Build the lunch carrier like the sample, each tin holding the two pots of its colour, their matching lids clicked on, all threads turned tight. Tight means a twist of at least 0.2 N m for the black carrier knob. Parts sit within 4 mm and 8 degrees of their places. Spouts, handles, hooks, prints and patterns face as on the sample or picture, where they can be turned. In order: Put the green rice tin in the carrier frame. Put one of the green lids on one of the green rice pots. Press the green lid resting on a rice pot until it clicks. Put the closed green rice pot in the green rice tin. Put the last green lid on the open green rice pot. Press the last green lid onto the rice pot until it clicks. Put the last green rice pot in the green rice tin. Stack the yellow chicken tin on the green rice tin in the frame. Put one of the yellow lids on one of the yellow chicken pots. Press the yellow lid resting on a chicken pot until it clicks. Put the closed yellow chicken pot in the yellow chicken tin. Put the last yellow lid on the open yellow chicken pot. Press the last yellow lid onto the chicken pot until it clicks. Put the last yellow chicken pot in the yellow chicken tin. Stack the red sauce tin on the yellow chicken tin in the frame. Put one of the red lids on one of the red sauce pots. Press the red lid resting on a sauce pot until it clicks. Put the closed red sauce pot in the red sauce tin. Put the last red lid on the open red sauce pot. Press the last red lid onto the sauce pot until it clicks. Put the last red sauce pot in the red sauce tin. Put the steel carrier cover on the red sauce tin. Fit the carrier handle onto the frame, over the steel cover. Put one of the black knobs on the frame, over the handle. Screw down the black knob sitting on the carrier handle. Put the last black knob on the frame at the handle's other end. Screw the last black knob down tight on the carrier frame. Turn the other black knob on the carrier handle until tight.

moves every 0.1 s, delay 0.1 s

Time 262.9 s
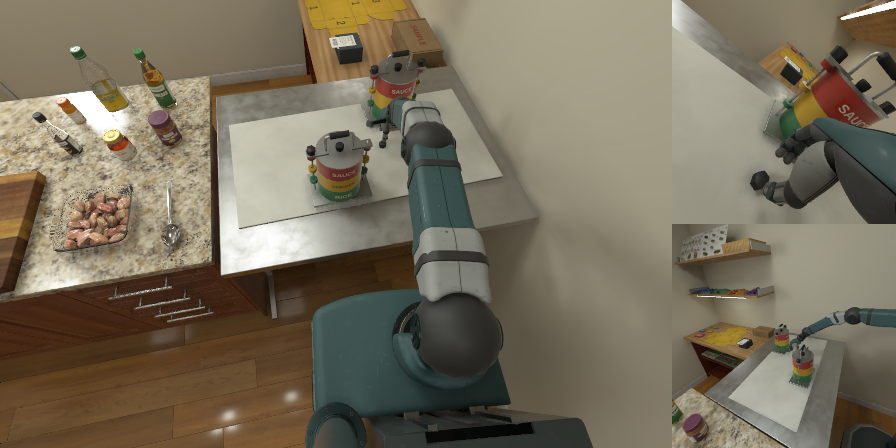C563 R543713451500600499505501600037t515521624i524572625m506573625e541615347 E496562

hold
hold
hold
R500509500
R500519500
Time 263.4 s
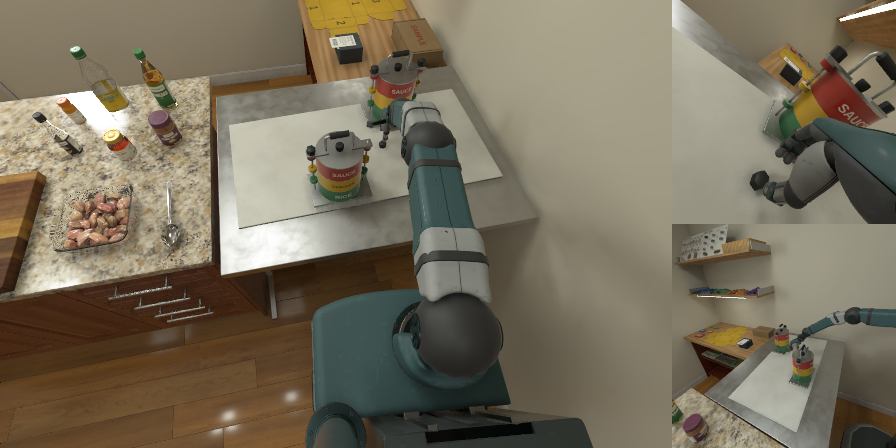C563 R543714451500600500505500600037t515521624i524572625m506573625e541615347 E496562

R500525499
R500524500
R500519500
R500513500t500505500i500495500m500496500
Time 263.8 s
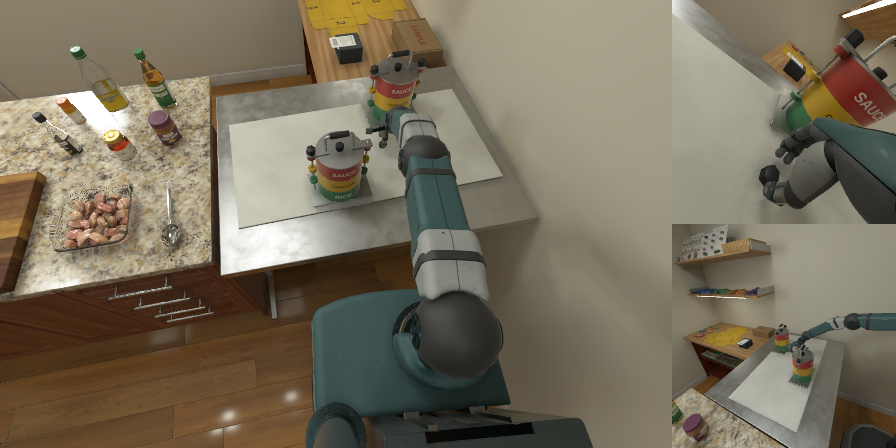C563 R543722451500600500505500600037t515521624i524572625m506573625e541625346 E496562

R500506500
R500503500i500494500m500496500
Rt500504500i500494500m500496500
Ri500494500m500496500
